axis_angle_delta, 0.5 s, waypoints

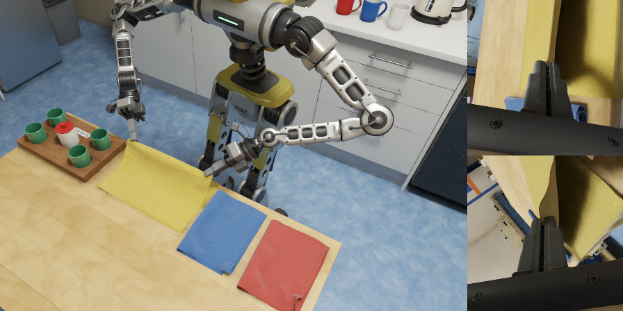R 431 -134 876, 55 69 -47, -50 -17 -85, 2. L 385 158 877, 73 -50 -47, -53 1 -85, 2. Base. Camera 886 656 1691, -54 -44 -72, -64 77 1

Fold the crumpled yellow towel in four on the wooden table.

right position: -2.1 -0.6 -2.2; rotation: -0.09 -0.45 0.89 6.4; gripper: 0.0
left position: -2.1 -0.2 -2.3; rotation: 0.22 -0.45 -0.87 6.1; gripper: 0.0
base: 0.0 0.0 0.0
